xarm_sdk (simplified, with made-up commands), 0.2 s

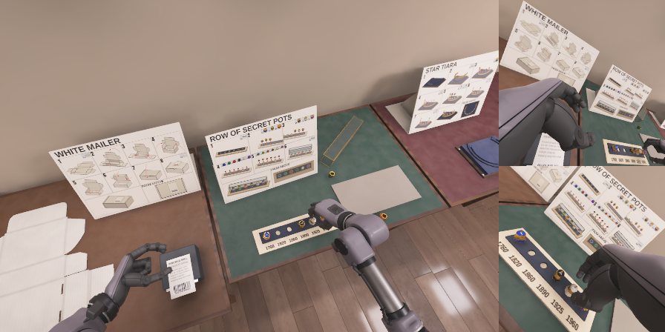R 376 -320 83, 3 2 -100, 97 24 4, 27, tips 15 26 125, 22 68 125, 5 68 125, -11 40 66, -27 38 59. L 369 170 236, 8 -90 -43, -96 -19 22, 48, tips 15 -15 124, 23 -79 125, 5 -78 126, -11 -41 66, -27 -38 59. Base. Head -17 60. Camera 223 -20 877, 47 -15 -87, -30 -96 0
right.set_servo_cartesian([375.7, -320.4, 82.7, 178.0, -0.8, 104.0])
right.set_gripper_position(241)
right.move_thumb(14.8, 25.6, 124.5)
right.move_index(22.3, 67.8, 125.1)
right.move_middle(5.0, 67.8, 125.2)
right.move_ring(-11.3, 40.1, 65.7)
right.move_little(-27.1, 37.8, 59.3)
left.set_servo_cartesian([369.2, 170.3, 236.1, 152.3, -61.2, -54.2])
left.set_gripper_position(427)
left.move_thumb(15.0, -15.3, 124.4)
left.move_index(23.3, -78.5, 125.3)
left.move_middle(5.0, -78.5, 125.5)
left.move_ring(-11.4, -40.5, 65.8)
left.move_little(-27.0, -37.5, 59.4)
base.move(0.0, 0.0, 0.0)
head.move(-17.2, 60.2)

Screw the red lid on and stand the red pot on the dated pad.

right.set_servo_cartesian([363.8, -358.7, 80.7, 178.4, -1.0, 84.5])
right.set_gripper_position(244)
right.move_thumb(14.9, 25.5, 124.5)
right.move_index(22.1, 68.4, 125.8)
right.move_middle(5.0, 67.7, 125.2)
right.move_ring(-11.5, 40.3, 65.3)
right.move_little(-27.5, 38.2, 58.6)
left.set_servo_cartesian([369.4, 171.0, 236.2, 152.4, -61.2, -54.2])
left.set_gripper_position(425)
left.move_thumb(15.1, -15.1, 124.4)
left.move_index(23.4, -78.6, 125.3)
left.move_middle(5.0, -78.6, 125.5)
left.move_ring(-11.6, -40.8, 65.2)
left.move_little(-27.1, -37.9, 59.0)
base.move(0.0, -0.1, 0.0)
